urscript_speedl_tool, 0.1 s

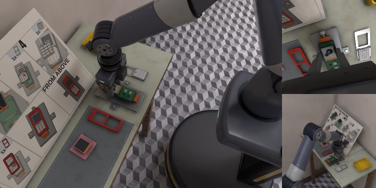R -72 656 412, 1 100 0, 40 0 92, 40. Base. Camera 698, 2 86 51, 100 -3 0

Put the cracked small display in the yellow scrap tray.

speedl(in_tool([0.000, -0.004, 0.004, -0.06, 0.06, 0.00]), a=5)
rq_move(201)
set_base([0.000, 0.000, 0.00])
